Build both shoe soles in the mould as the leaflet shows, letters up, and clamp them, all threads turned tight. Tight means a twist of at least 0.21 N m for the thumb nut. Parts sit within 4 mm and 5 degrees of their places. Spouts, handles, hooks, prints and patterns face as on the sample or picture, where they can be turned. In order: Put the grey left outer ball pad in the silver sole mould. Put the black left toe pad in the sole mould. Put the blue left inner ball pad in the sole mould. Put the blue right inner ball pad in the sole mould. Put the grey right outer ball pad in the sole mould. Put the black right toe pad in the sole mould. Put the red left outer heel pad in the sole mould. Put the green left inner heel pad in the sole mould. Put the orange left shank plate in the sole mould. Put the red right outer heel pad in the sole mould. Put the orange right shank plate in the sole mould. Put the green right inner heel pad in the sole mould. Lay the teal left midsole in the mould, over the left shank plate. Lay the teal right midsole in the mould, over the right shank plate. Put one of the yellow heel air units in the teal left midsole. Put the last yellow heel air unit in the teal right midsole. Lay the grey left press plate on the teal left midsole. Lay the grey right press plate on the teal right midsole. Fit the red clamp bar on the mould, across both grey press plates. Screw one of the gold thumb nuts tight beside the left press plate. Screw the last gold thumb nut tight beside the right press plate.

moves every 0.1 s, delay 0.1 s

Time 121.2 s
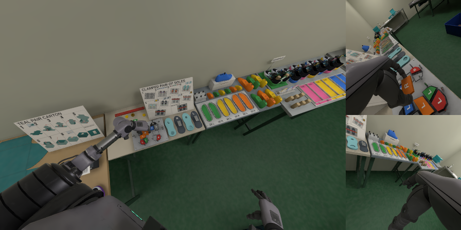C564 R596675212500600500553500585096t515488623i526605624m505606625r484606622l460602603e576603113 L449712316500600499403500476027t515484624i523427626m505457568r488459561l473462555e388641245 E532564

L530521513501494500500
L518513508501496501500
L507507504
hold
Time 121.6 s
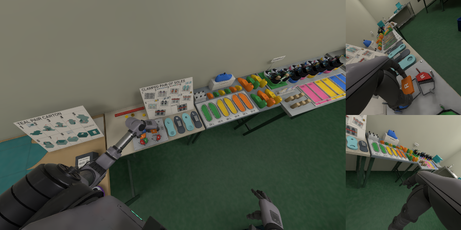C564 R595675212500600500553500585096t515488623i526605624m505606625r484606622l460602603e576603113 L462720321500600499405500468027t515484624i523427626m505457568r488459561l473462555e408650245 E532564

L500501500
hold
hold
L501505500500498499500
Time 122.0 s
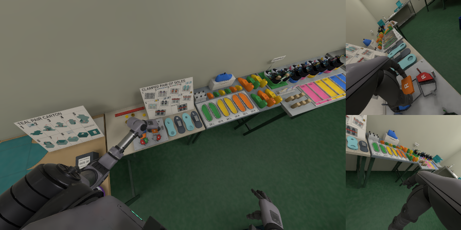C564 R595674214500600500553500585096t515488623i526605624m505606625r484606622l460602603e575602115 L462720324499600500406499467027t515484624i523427626m505457568r488459561l473462555e409649247 E532564

L501511500500497499500
L501516499500497500500
L501518500500497500500
L501515500
